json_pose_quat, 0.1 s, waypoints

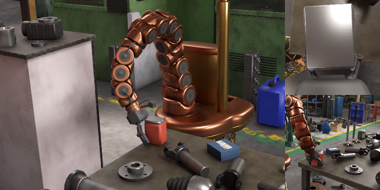R 452 130 17, -7 55 -83, 99 13 0, 80. Camera 1856 1176 824, -75 -58 -33, -60 80 -4
{"arm": {"position": [0.452, 0.130, 0.017], "rotation": [0.218, -0.631, -0.719, -0.192], "gripper": 0.080}}

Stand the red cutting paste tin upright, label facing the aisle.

{"arm": {"position": [0.452, 0.127, 0.017], "gripper": 0.040}}
